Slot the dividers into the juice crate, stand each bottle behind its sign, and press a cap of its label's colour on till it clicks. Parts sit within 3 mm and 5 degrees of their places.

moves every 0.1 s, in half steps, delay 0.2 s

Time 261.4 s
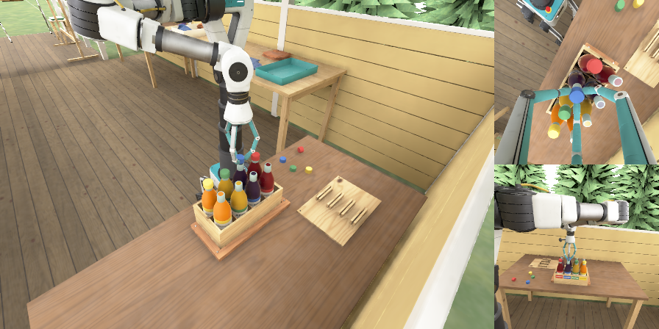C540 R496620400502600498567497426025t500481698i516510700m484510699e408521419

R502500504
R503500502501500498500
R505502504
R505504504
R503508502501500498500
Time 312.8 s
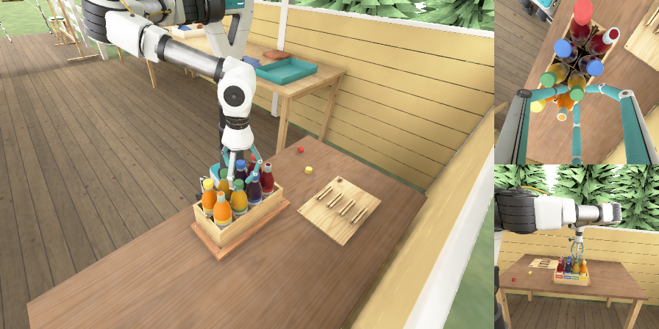C540 R495624376500600500567500426041t500473700i523514699m476514699e417523416

hold
R500498503
hold
hold
Rt500505500i496498500m504498500
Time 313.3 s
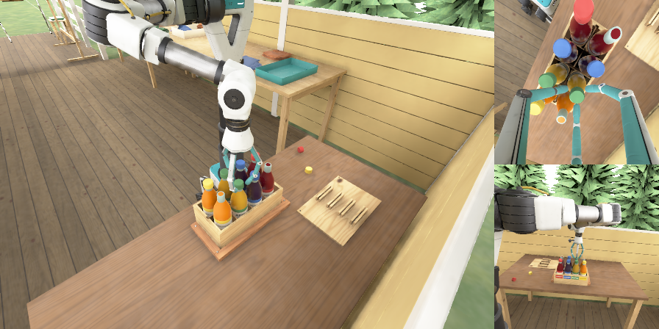C540 R495625376500600500567500426041t500473700i523514699m476514699e417524416

hold
Rt500505500i496497500m504498500
Rt500505500i496497500m504497500
Rt500505500i496498500m504497500
Rt500501500i499500500m504497500
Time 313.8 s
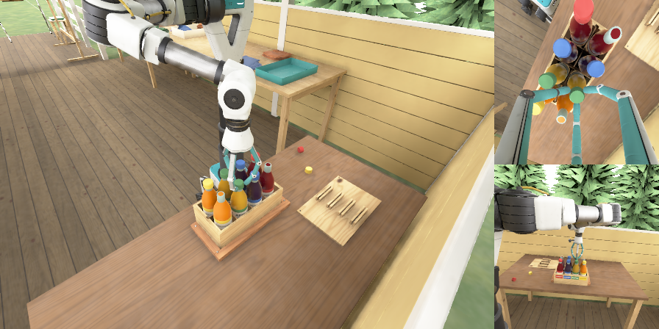C540 R495625376500600500567500426030t500480700i519511699m481511699e417524416

Rt500506498i493496498m507496498
Rt500515495i481489493m518490493
Rt500522491i473484488m527485488
Ri473484488
R500494503m527485488
R500490503498500499500t500521493i473483488m527484488
R499488502498500496500i472483488m528484488
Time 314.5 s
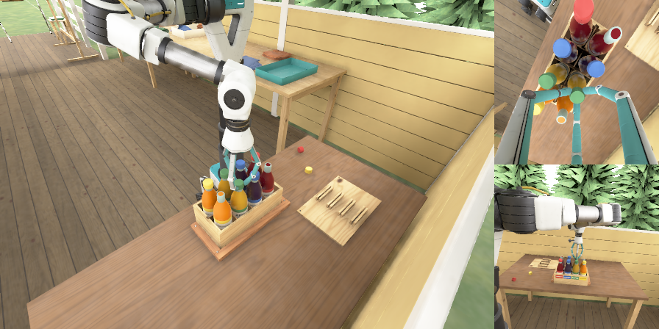C540 R495625376500600500567500426025t500483698i517510699m483510699e417524416

R500486500496500495500t500522492i470482486m529482486
Rt500523492i470481486m530482486
hold
hold
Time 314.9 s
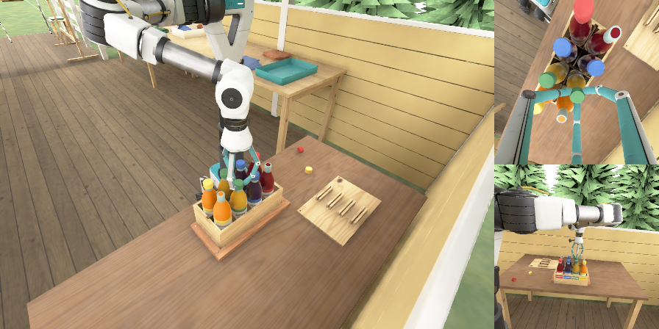C540 R495625376502600498567497426025t500483698i517510699m483510699e415524417

hold
hold
hold
hold
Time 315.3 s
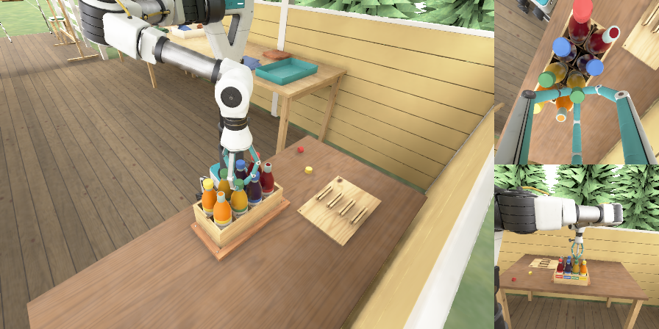C540 R495624376502600498567497426025t500483698i517510699m483510699e415524417

hold
hold
R499496504
R499502504t500522492i469482486
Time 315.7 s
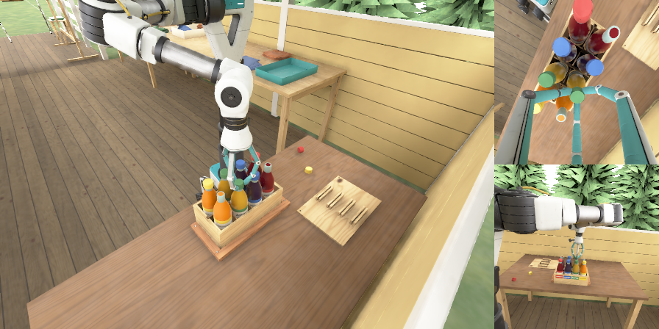C540 R495624376502600498567497426025t500483698i517510699m483510699e415524417

R499508504
hold
hold
hold
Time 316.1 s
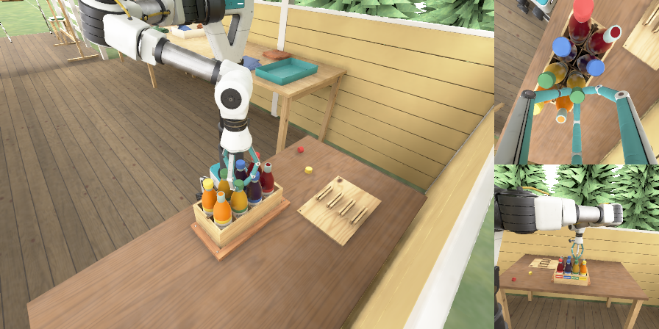C540 R495625376503600498567497426024t500483698i517510699m483510699e415524417

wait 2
Rt500517494i476486490m523486490
Rt500506498i492495497m508495497
Rt500499500i501500500m499500500
Rt500499500i501501500m499501500
Rt500499500i501501500m498501500
Rt500498500i501501500m498501500
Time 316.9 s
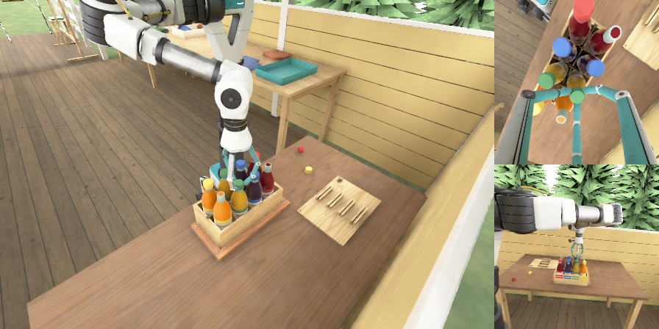C540 R495625376503600498567497426028t500481698i519511699m482511699e415524417

Rt500494500i504502500m495502500
Rt500492501i506504500m494503500
Ri504503500
Ri502501500
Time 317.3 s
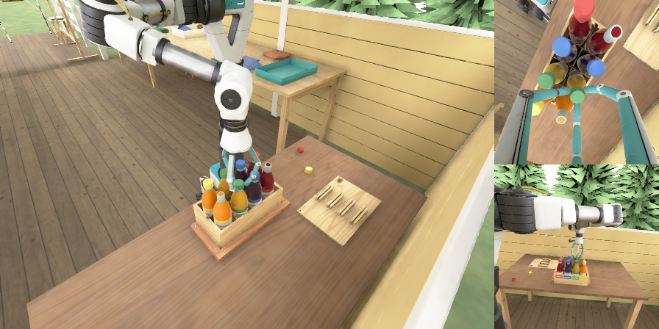C540 R495626376502600498567497426036t500476699i522513700m478513699e415525417

R500494503t500499500
R500478503t500499500
R504460505e496480502
R511452513
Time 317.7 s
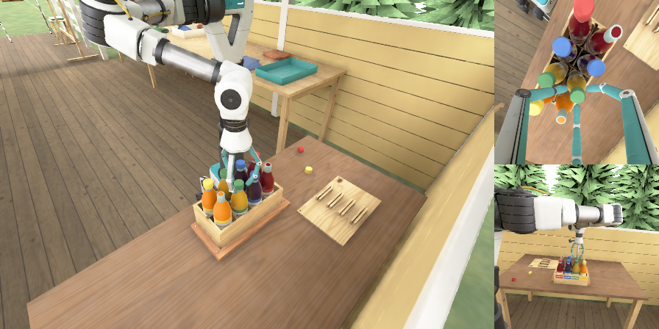C540 R495626376502600498567497426044t500472699i525515700m475515699e415524417

R524456525
R548464545
R572474568
R592482585e555488489
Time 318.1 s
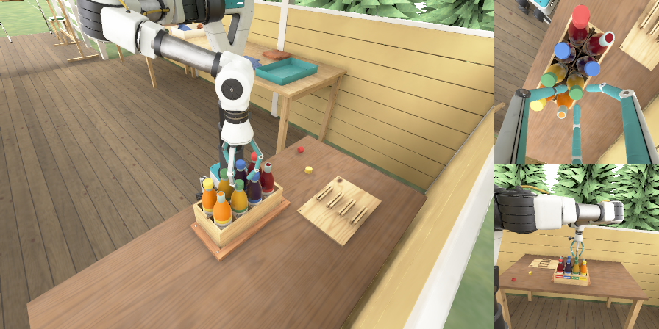C540 R497619378503600498567497426045t500471699i525515700m475515699e415521417

R601488596
R605496600502500501500
R604506601
R604520598502500501500
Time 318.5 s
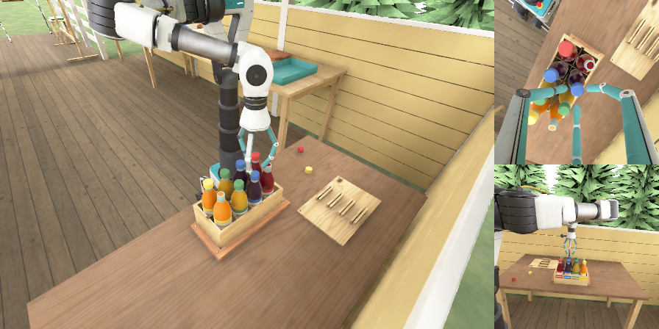C540 R512616391502600498567497426045t500471699i525515700m475515699e426519415

R601534596e598514495
R597550594502500501500
R594562589
R591572586
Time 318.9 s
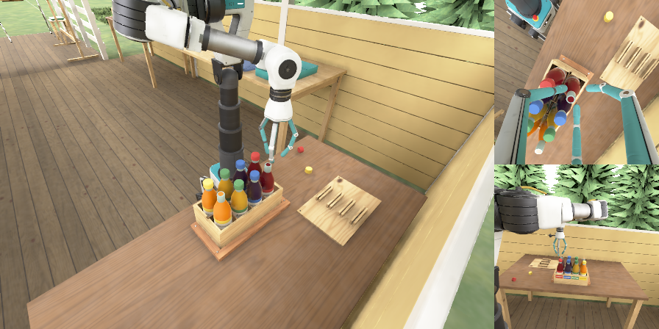C540 R527619405501600498567498426045t500471699i525515700m475515699e438521413

R587578584
R586582583500500500500
R585584580e598554525
R582588580
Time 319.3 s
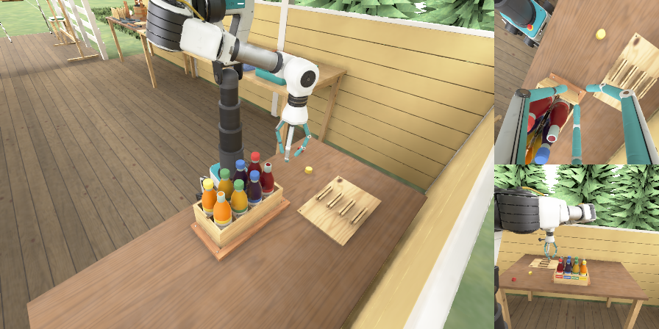C540 R544632421500600499567499426045t500471699i525515700m475515699e460529415

R584588579
R581592579500500500500
R580590576
R579590575e586570558
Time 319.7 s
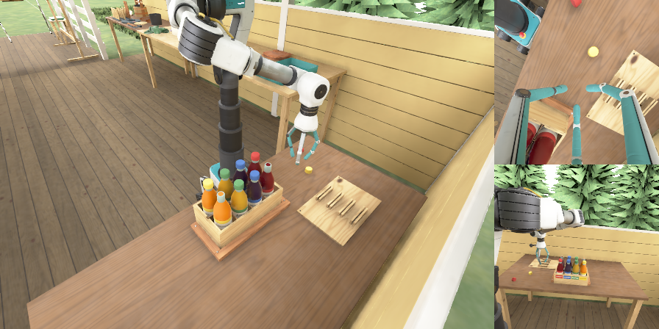C540 R558647433500600499567500426045t500471699i525515700m475515699e476540421

R572588570e581564562
R557576557
R541562542
R524538525
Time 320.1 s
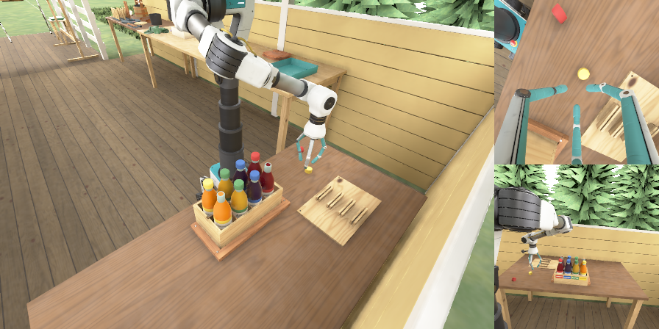C540 R570662445499600500567500426045t500471699i525515700m475515699e491550431

hold
R504504505501500498500
hold
hold
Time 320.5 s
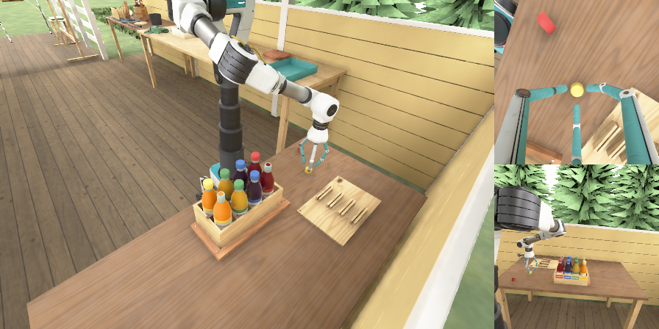C540 R574669449500600499567500426045t500471699i525515700m475515699e494554435

R500498503
R500506503
R499518504
R499528504
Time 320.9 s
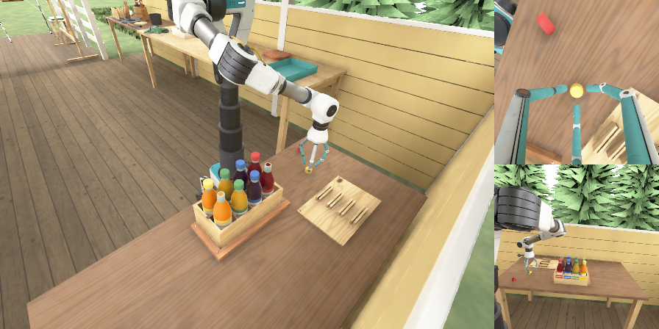C540 R574669449500600500567500426045t500471699i525515700m475515699e493554435

R499532504
R499526504
hold
hold
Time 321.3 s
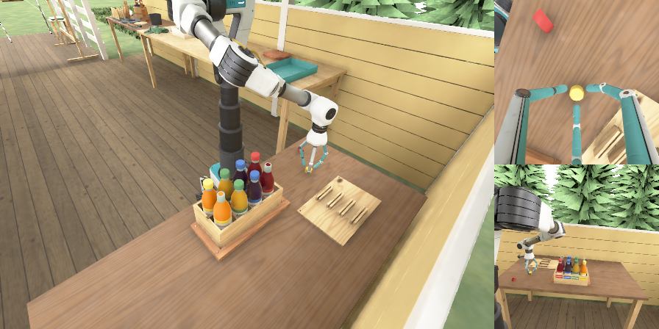C540 R574674449500600500567500426045t500471699i525515700m475515699e494558436

hold
hold
Rt500503500i497499500m502499500
Rt500505500i496497500m504498500
Rt500505500i496497500
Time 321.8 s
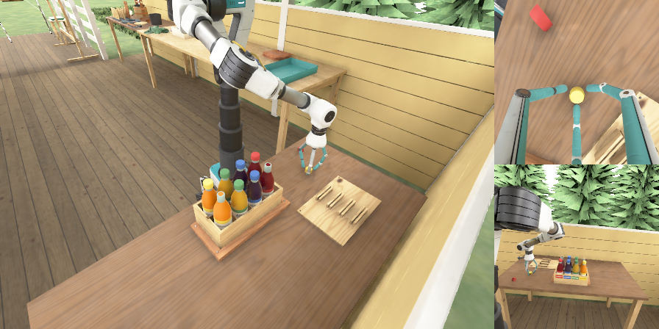C540 R574675449500600500567500426044t500472699i525514700m475515699e494558437

Rt500505500i496497500m504498500
Rt500505500i495498500m503498500
Rt500505500i495498500m503498500
Rt500505500i496498500m503498500
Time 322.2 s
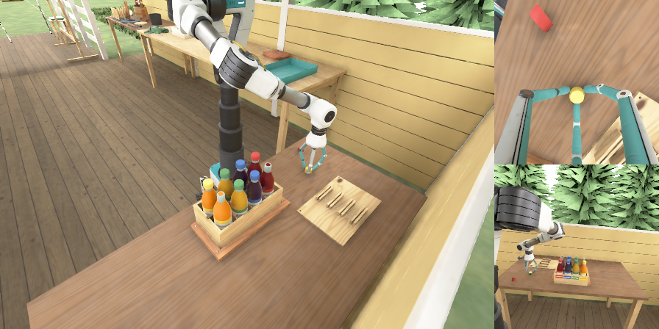C540 R574675449500600500567500426032t500478699i520511700m480512699e494558437

Rt500501500i498499500m501499500
Rt500508497i489493496m511493496
Rt500515494i479487491m521488492
R502496501t500520492i474484488m526485489
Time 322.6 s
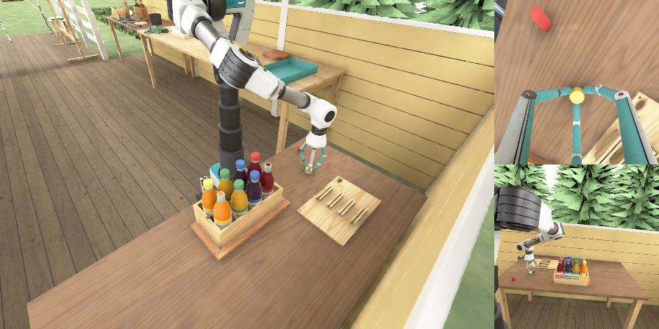C540 R574675449500600500567500426027t500481699i517510700m481511699e494558437

R500476500
R497448498e494464481
R485416489t500518494
R474392478
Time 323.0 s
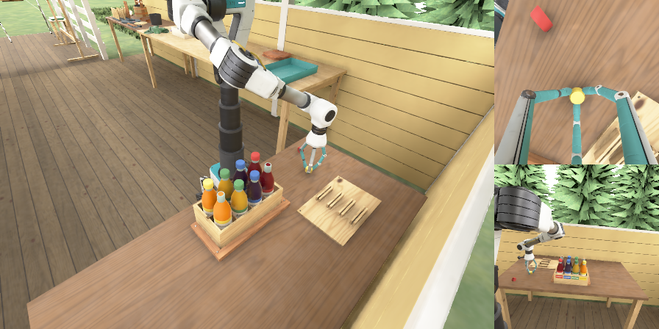C540 R574672449500600500567500426025t500483698i516510699m482511699e493556435

R456384462
R442386450e431422442
R429396438e420426444
R419404431e407432447
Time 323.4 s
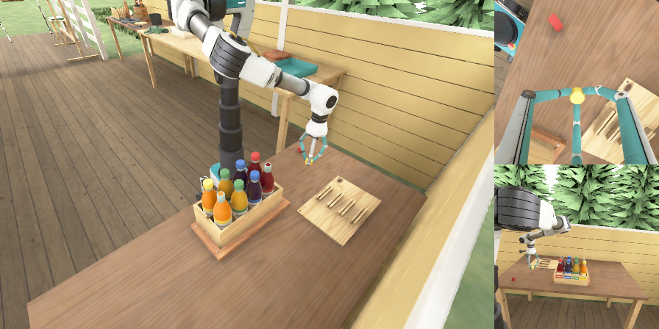C540 R568655443501600500567499426025t500483698i516510699m482511699e485544426

R413414426e401438452
R410418424500500500500e396442459
R411422422e400446467
R411422422
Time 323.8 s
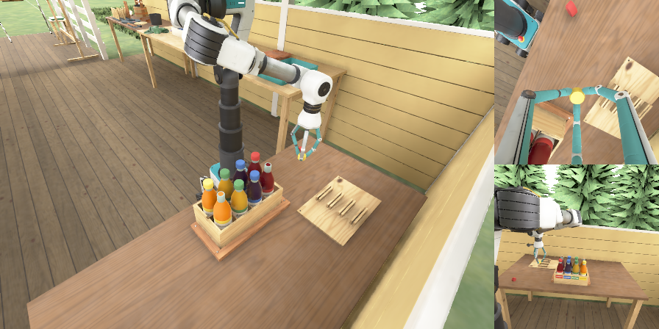C540 R554640431501600500567499426025t500483698i516510699m482511699e469533418

R411424422499500502500
R409424421
R408426420497500500500m526486490
R408430420e394460496
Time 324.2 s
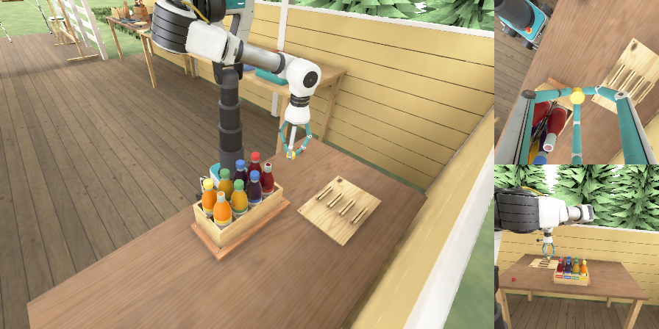C540 R539627417501600499567499426025t500483698i516510699m482511699e451525414

R404436417e400464501
R402444413500500500500e402474505
R399458411500500500500e404484509
R397472410e410494511
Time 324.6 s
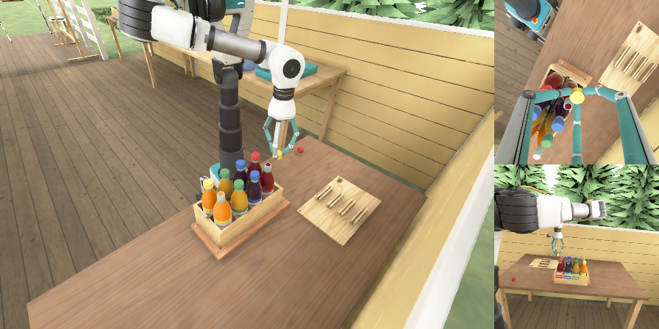C540 R524617403502600499567498426025t500483698i516510699m482511699e434519414

R396484409e419500512
R396494409497500500500e422506515
R394504408e429512515
R394512408e439512515
